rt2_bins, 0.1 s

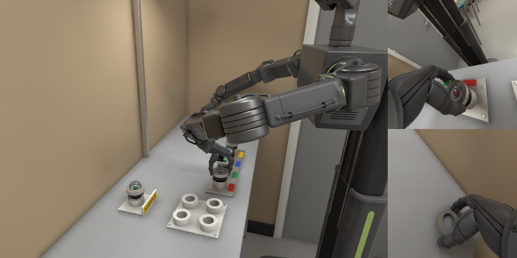R 507 -584 13, 0 0 -100, 99 13 0, 66, tips 13 0 104, 20 78 105, 5 79 105, -8 33 55, -18 33 50. L 393 76 70, 0 0 -100, 87 50 0, 51, tips 13 -7 104, 20 -71 106, 5 -71 105, -8 -35 48, -18 -34 43. Base. Camera 376 892 547, 13 -92 -37, -99 -14 1

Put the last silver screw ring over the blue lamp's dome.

0 128 128 128 128 128 128 123 128 131 128 128 125 128 128 125 128 128 128 128 128 128 128 128 128 129 128 128 150 93 128 131 128 128 126 128 128 126 128 128 128 128 128 128 128 128 128 128
